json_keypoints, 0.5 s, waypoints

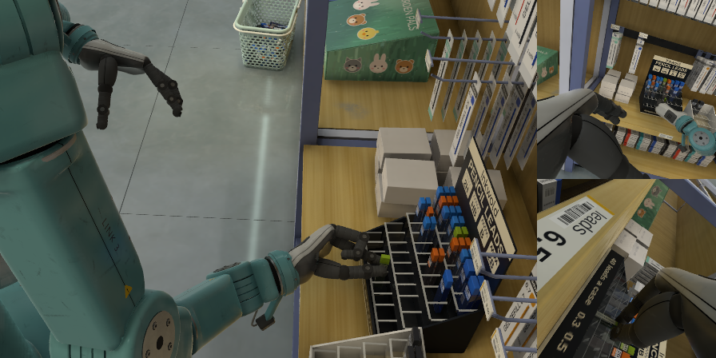R 529 -337 489, 59 -80 -11, 81 58 14, 0, tips 14 35 126, 16 52 126, 6 44 68. L 381 47 620, -30 -77 -57, -94 35 3, 96, tips 15 12 123, 21 -106 124, 4 -106 125. Camera 72 -603 1182, 47 52 -71, 75 -66 0
{"right": {"points": [458.5, -241.4, 502.3, 521.4, -343.0, 487.3, 537.5, -331.4, 490.2], "thumb": [14.0, 35.1, 125.8], "index": [16.5, 52.1, 125.7], "middle": [6.3, 43.5, 68.4]}, "left": {"points": [417.1, 139.4, 687.7, 326.4, 67.4, 621.7, 435.2, 27.3, 617.9], "thumb": [15.1, 11.9, 123.1], "index": [21.2, -105.6, 124.3], "middle": [4.1, -106.1, 125.3]}}

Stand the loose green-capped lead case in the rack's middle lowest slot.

{"right": {"points": [458.4, -241.2, 491.7, 521.3, -342.8, 476.5, 537.4, -331.3, 479.4], "thumb": [15.1, 43.8, 122.8], "index": [16.8, 47.9, 124.6], "middle": [6.3, 43.6, 68.3]}, "left": {"points": [416.8, 139.3, 687.7, 326.3, 67.5, 621.2, 435.1, 27.4, 617.6]}}
